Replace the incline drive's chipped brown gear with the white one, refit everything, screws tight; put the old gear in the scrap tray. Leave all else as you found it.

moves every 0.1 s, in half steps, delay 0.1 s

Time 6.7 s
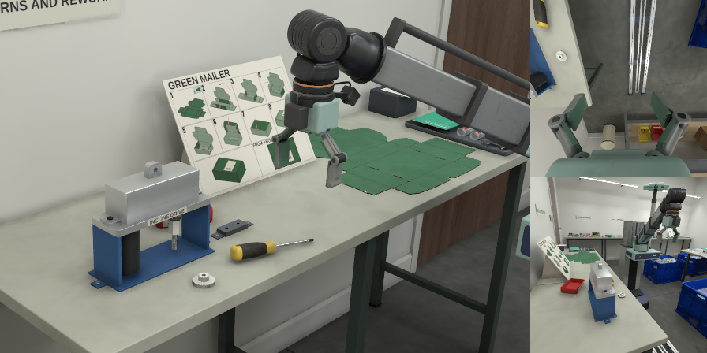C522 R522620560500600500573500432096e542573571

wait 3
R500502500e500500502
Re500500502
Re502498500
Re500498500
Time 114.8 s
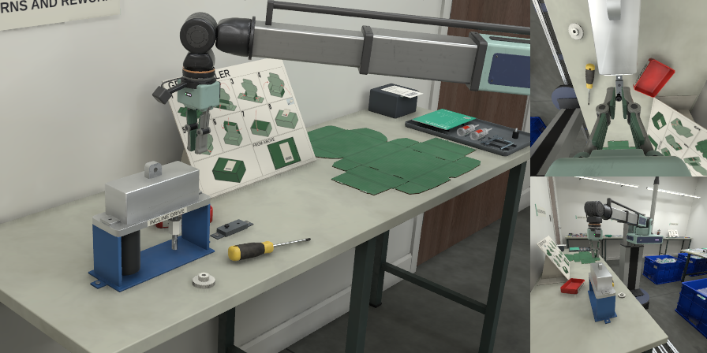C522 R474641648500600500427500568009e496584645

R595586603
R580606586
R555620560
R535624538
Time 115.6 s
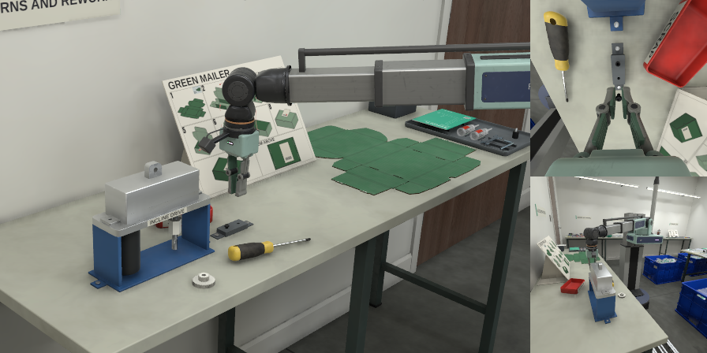C522 R492674667500600500427500568009e516612664

R500556500
R500538498
R500522500
hold
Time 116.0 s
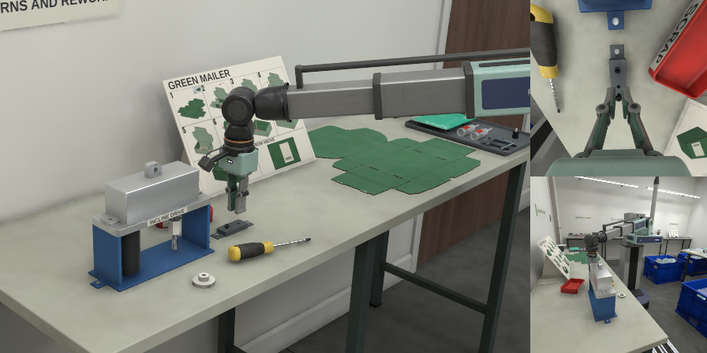C522 R492683667500600500427500568009e516621664

R500504500
hold
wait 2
R500502500
R500506500
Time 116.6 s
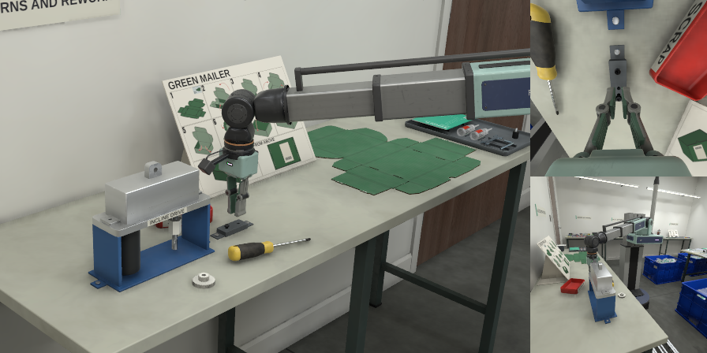C522 R492684667500600500427500568009e516623664

R498512498
R498514498
R498516498
R498516500
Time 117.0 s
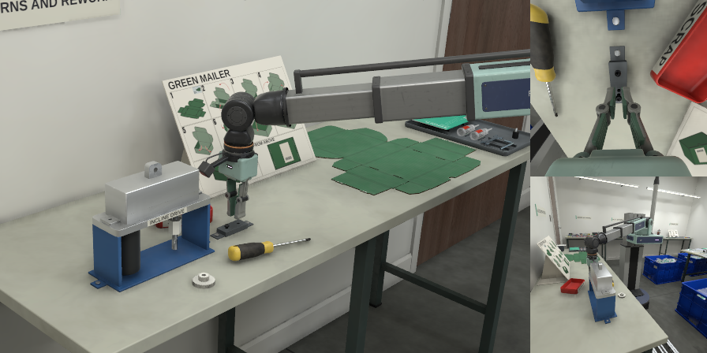C522 R492685667500600500427500568009e516624663

R500516500
R500516500
R500516500
R500514500
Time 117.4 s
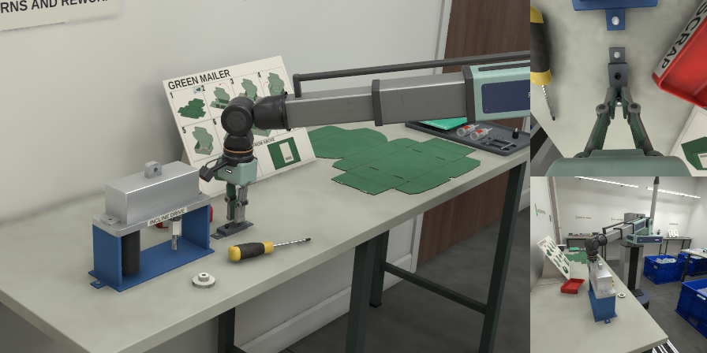C522 R492688667500600500427500568009e516626663

R500510500
R500506500
hold
hold
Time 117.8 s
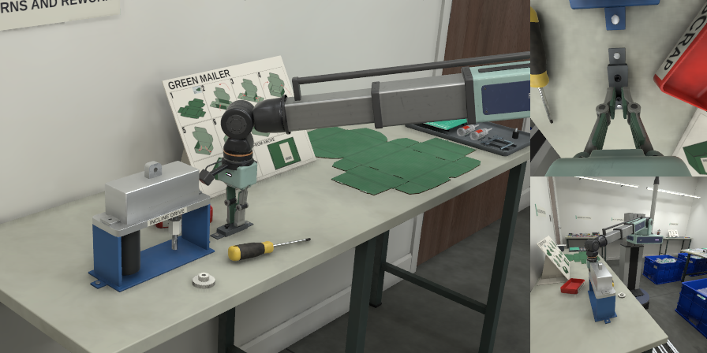C522 R492690667500600500427500568009e516628663

hold
R500500500500500500512
hold
hold
hold
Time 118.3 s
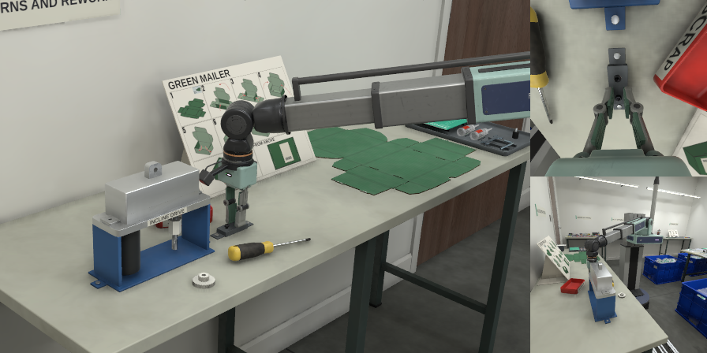C522 R492690667500600500427500568022e516628663

R500494500
R500480500
R498460498500500500514
R497434495
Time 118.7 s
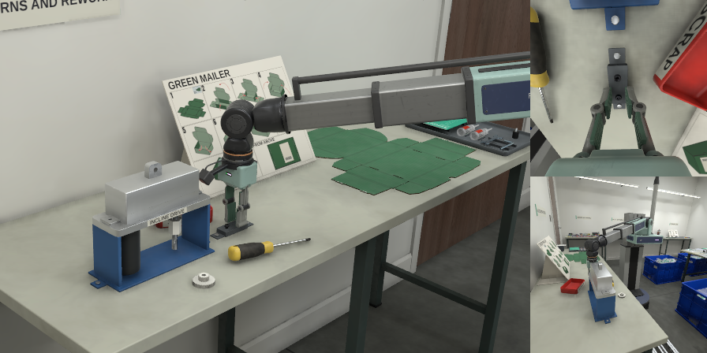C522 R492689667500600500427500568022e516627663

R488408487
R475384472
R460370457
R443366437
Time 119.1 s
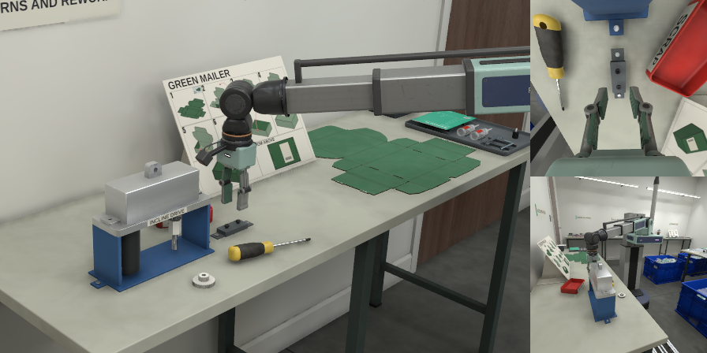C522 R490676665500600500427500568036e515616662

R430370422
R418376412
R411382404
R408386402
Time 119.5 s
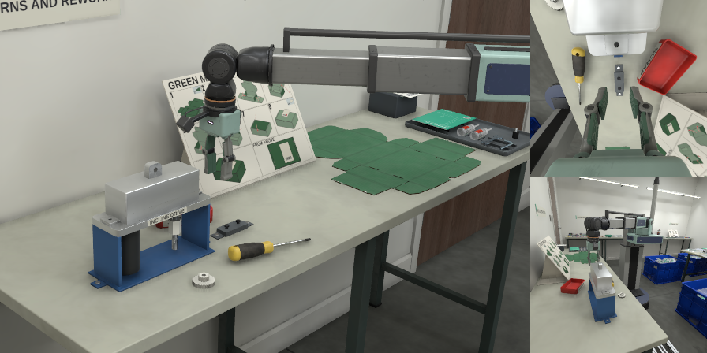C522 R480655654500600500427500568036e505597652

R408390402
R410396402
R411416404
R418448410
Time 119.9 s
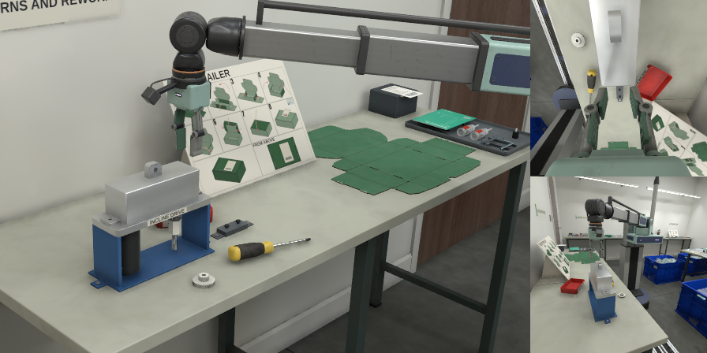C522 R465636638500600500427500568036e490581639

R432488425
R452532447
R471562470
R487572485
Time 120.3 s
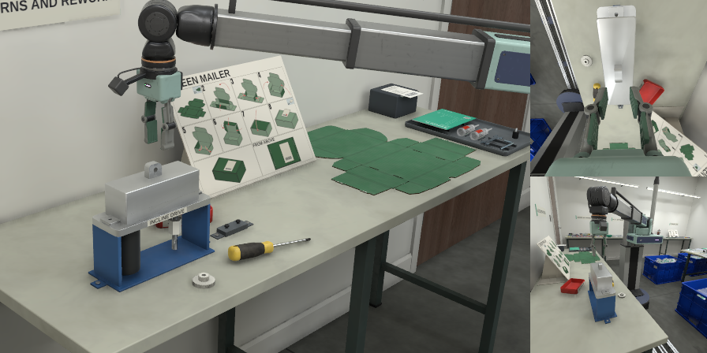C522 R453632626500600500427500568036e478577627

R495566495
R498552498
R500536500
R500522500
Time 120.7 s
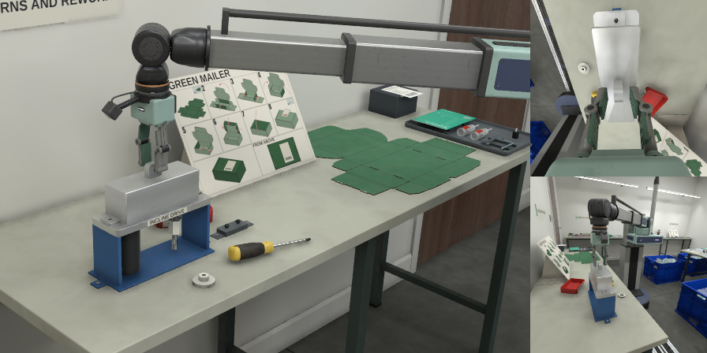C522 R452642624500600500427500568036e476586625

R500512500500500500464
hold
hold
hold
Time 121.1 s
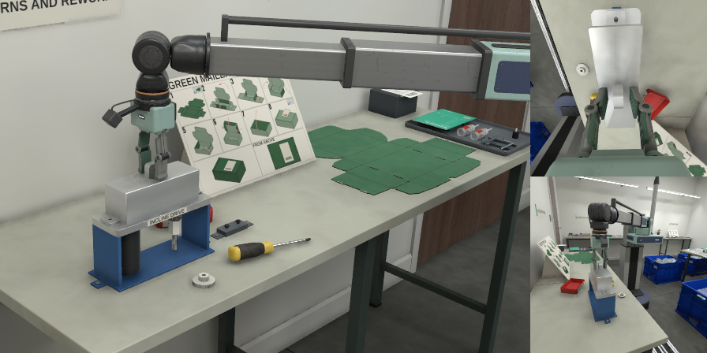C522 R452645624500600500427500568030e476589625

hold
hold
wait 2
R500484500
R500464500
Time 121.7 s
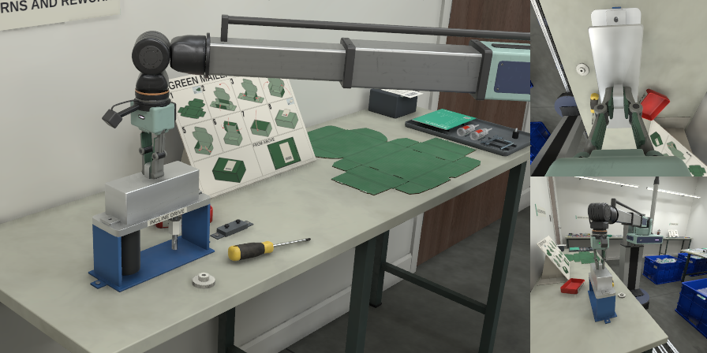C522 R452645624500600500427500568013e476589625

R500432500
R500404500
R500372502
R493356503
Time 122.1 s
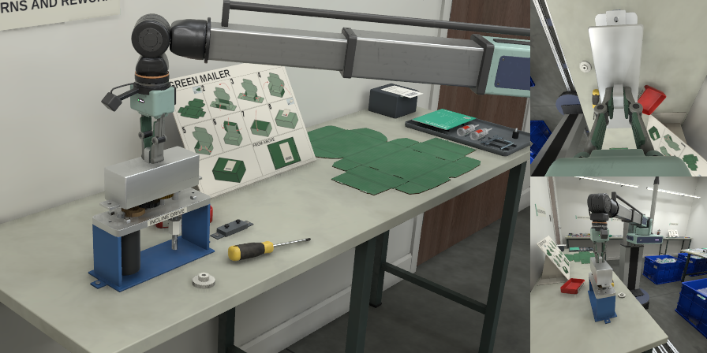C522 R452635624500600500427500568013e476582625

R477372512
R453414519
R424482533
R402544541
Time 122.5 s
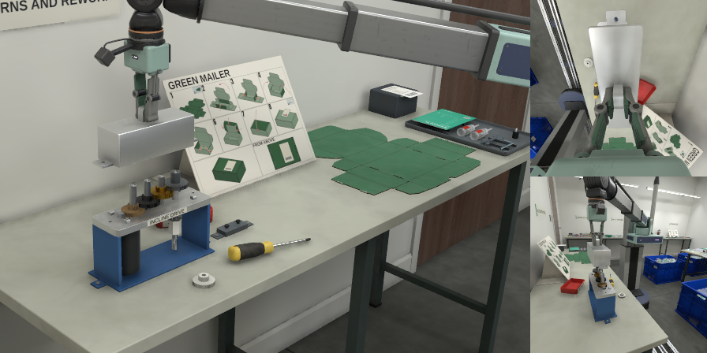C522 R447616626500600500427500568013e473564627

R395596544
R399628543
R419648535
R440656526500500502500
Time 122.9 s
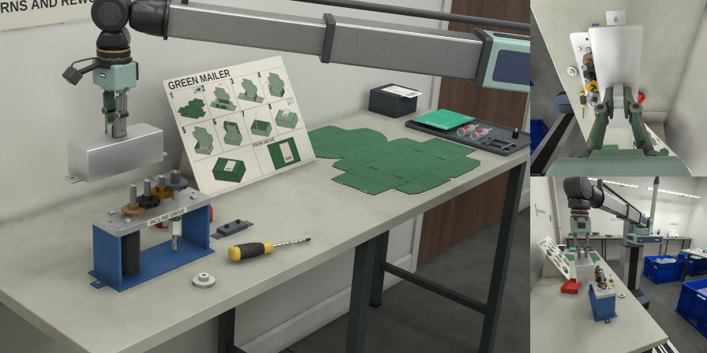C522 R431631633501600500427501568013e457574633

R464656515
R482646509
R495630503
R500614500
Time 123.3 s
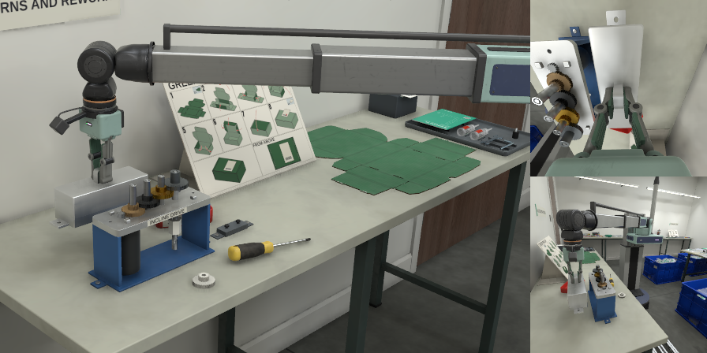C522 R425657635500600500427500568013e450596636

R502594500
R502576500
R502556500
R500538500
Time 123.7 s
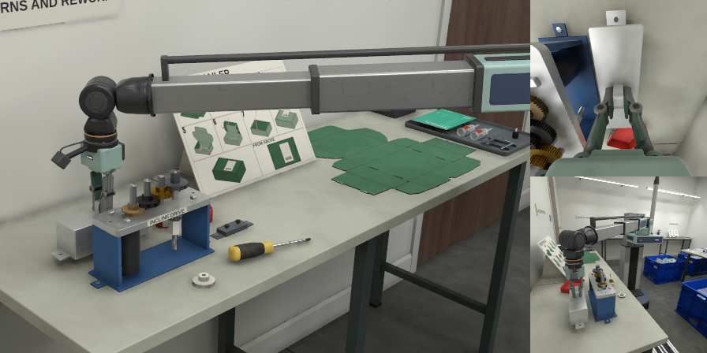C522 R425672635500600500427500568013e450612636

R500522500
hold
hold
hold
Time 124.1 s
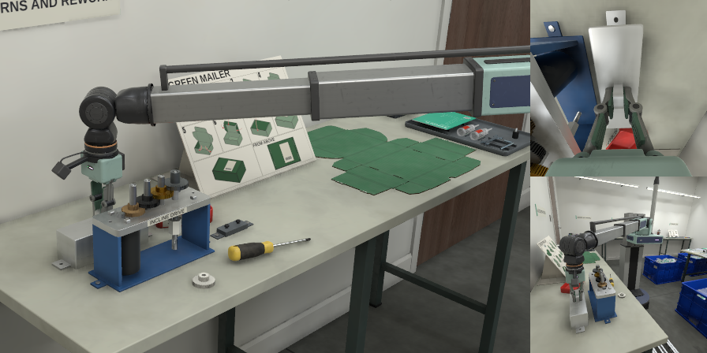C522 R425676635500600500427500568013e450617636

R500500500500500500518
hold
hold
hold
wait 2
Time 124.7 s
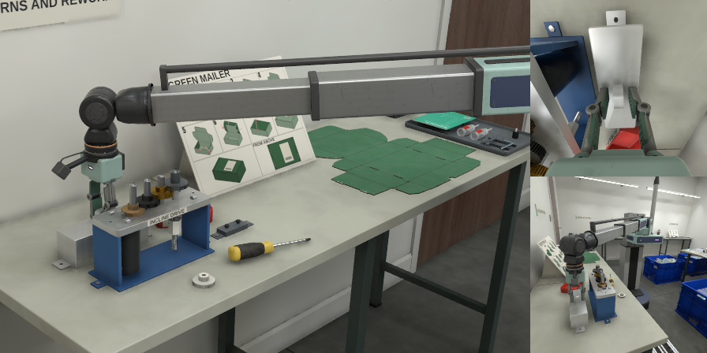C522 R425676635500600500427500568032e449617636

R500498500
R500486500
R500470500
R502446500
R504424501500500500504
R516400499
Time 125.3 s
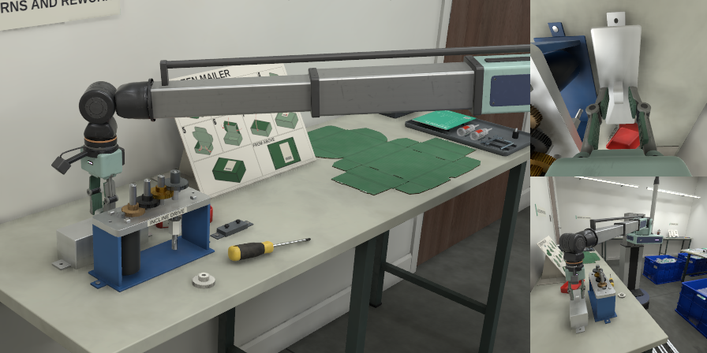C522 R425673635500600500427500568032e450614636

R533382499
R560380498
R586384497
R613402496
